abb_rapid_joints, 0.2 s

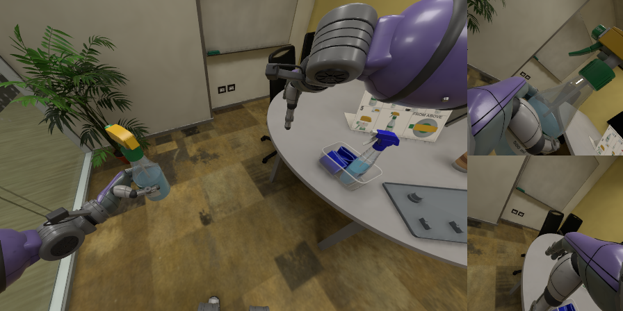R joints 128 48 -96 120 54 -84 85, 534 -151 357, 18 -3 -98, 97 -17 18, 96, tips 15 -12 123, 21 105 124, 4 106 126, -12 107 122. L joints 6 81 -30 115 66 31 77, 413 234 203, 34 -93 -14, -94 -35 0, 61, tips 15 -11 124, 21 -89 127, 4 -86 125, -13 -88 121. Torso joints 455. Base. Head 0 48. Camera 152 -1 589, 67 0 -74, 0 -100 0
T_ROB_R: MoveAbsJ [128.0,47.8,-96.0,120.2,54.1,-83.7,84.8], vmax, fine, tool0;
T_ROB_R: g_MoveTo 96.0;
T_ROB_R: Set_thumb [14.8,-12.2,123.0];
T_ROB_R: Set_index [21.4,105.4,124.3];
T_ROB_R: Set_middle [4.0,105.8,125.5];
T_ROB_R: Set_ring [-12.4,106.6,121.6];
T_ROB_L: MoveAbsJ [5.7,80.8,-30.5,115.1,66.4,30.8,76.5], vmax, fine, tool0;
T_ROB_L: g_MoveTo 61.2;
T_ROB_L: Set_thumb [15.2,-11.2,123.8];
T_ROB_L: Set_index [20.5,-88.9,126.8];
T_ROB_L: Set_middle [3.7,-86.0,124.9];
T_ROB_L: Set_ring [-13.0,-87.8,121.5];
Set_torso [455.0];
Set_base [0.0,0.0,0.0];
Set_head [0.0,48.0];

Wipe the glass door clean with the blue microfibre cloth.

T_ROB_R: MoveAbsJ [128.0,47.9,-96.0,120.3,54.1,-83.8,84.8], vmax, fine, tool0;
T_ROB_R: Set_thumb [14.8,-12.4,123.2];
T_ROB_R: Set_index [21.4,105.4,124.6];
T_ROB_R: Set_middle [3.7,105.8,125.4];
T_ROB_R: Set_ring [-12.7,106.4,121.8];
T_ROB_L: MoveAbsJ [5.6,81.0,-30.4,115.3,66.6,30.8,76.3], vmax, fine, tool0;
T_ROB_L: g_MoveTo 46.4;
T_ROB_L: Set_thumb [18.7,-60.2,106.9];
T_ROB_L: Set_index [20.5,-66.7,126.7];
T_ROB_L: Set_middle [4.6,-65.1,120.1];
T_ROB_L: Set_ring [-12.1,-80.1,121.1];
Set_base [22.4,16.8,-4.0];
Set_head [0.0,47.9];
